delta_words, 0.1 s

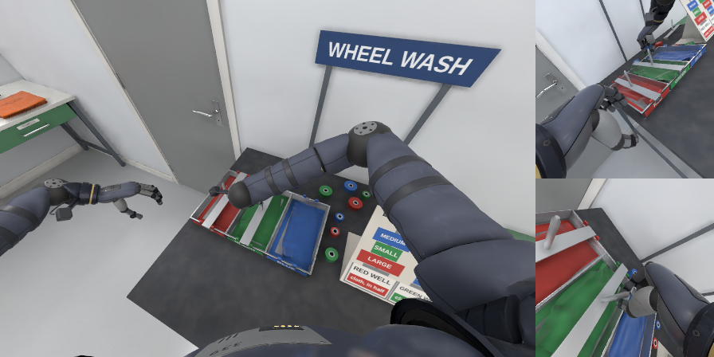R -22 581 383, 18 98 2, 22 -6 97, 0, tips 15 37 124, 16 57 125, 7 45 63, -10 43 56, -22 42 51. L -402 544 325, 35 93 -6, -75 25 -61, 60, tips 15 -9 124, 21 -84 125, 4 -84 125, -13 -84 122, -27 -86 109. Base. Head -8 50. Camera 711, 0 77 64, 100 0 0

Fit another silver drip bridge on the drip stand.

R down 4t501512496i502486495m500500500r500500500l500500500 L right 0 close 1t500500500i500500500m500500500r500501500l500501501 B500500500
